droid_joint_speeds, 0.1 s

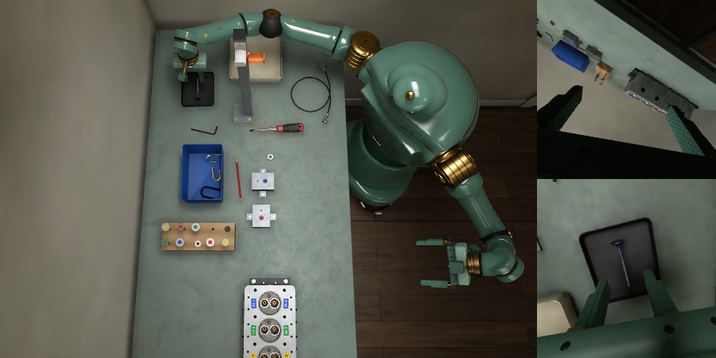R joints 114 55 -83 47 -131 116 -105, 636 -543 94, 9 4 -100, 85 -52 6, 45. L joints 0 54 74 128 -106 114 -33, 392 416 217, 68 -50 -53, 41 86 -29, 110. Torso joints 141. Base. Camera 801 202 1447, -13 -20 -97, -83 55 0

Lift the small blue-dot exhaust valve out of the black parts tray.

[-0.15, -0.09, -0.04, -0.03, -0.04, -0.18, 0.04, 0.59, 0.00, 0.00, 0.00, 0.00, 0.00, 0.00, 0.00, 0.00, 0.000, 0.000, 0.000, 0.00]
